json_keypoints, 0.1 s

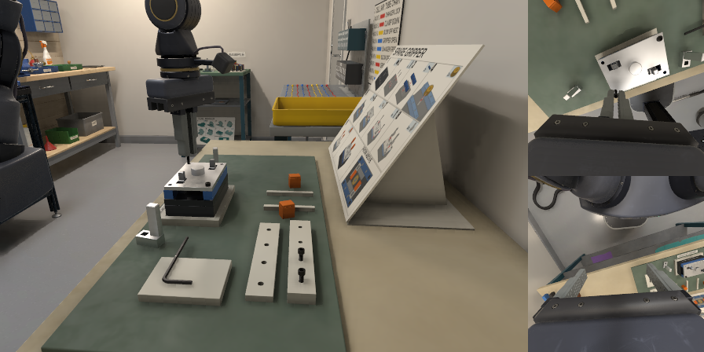R 274 -121 320, 0 0 -100, 0 100 0, 110. L 383 300 100, 0 0 -100, -25 -97 0, 7. Base. Camera 693 -208 266, -29 89 -36, 95 31 -1
{"right": {"points": [274.0, -120.7, 440.1, 273.7, -185.8, 320.1, 273.7, -55.8, 320.0]}, "left": {"points": [383.5, 299.6, 220.1, 380.0, 286.5, 100.1, 386.8, 312.9, 100.1]}, "base": [0.0, 0.0, 0.000]}

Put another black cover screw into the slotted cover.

{"right": {"points": [273.6, -120.8, 440.1, 273.5, -185.9, 320.2, 273.5, -55.9, 320.0]}, "left": {"points": [383.2, 299.6, 218.4, 380.5, 289.8, 98.4, 385.6, 309.4, 98.4]}, "base": [-0.2, 0.2, 0.000]}
